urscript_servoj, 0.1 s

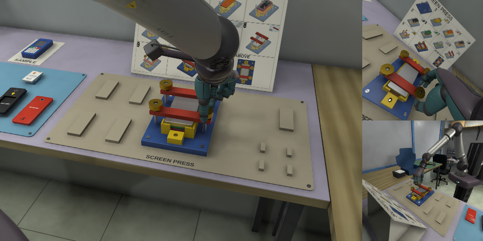R joints 17 25 15 104 37 25 -66, 566 32 79, 0 0 -100, 86 51 0, 41, tips 15 19 124, 23 75 126, 6 75 125, -10 40 66, -21 39 60. Torso joints 615. Camera 105 -317 503, 58 53 -62, 68 -73 2
servoj([0.3032, 0.4338, 0.2573, 1.8236, 0.6397, 0.4409, -1.1590])
rq_move(147)
set_thumb([0.015, 0.019, 0.124])
set_index([0.023, 0.075, 0.126])
set_middle([0.006, 0.075, 0.125])
set_ring([-0.010, 0.040, 0.066])
set_little([-0.021, 0.039, 0.060])
set_torso([0.615])

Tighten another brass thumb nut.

servoj([0.3043, 0.4334, 0.2580, 1.8255, 0.6407, 0.4394, -1.1597])
rq_move(205)
set_thumb([0.015, 0.030, 0.124])
set_index([0.023, 0.062, 0.126])
set_middle([0.006, 0.063, 0.125])
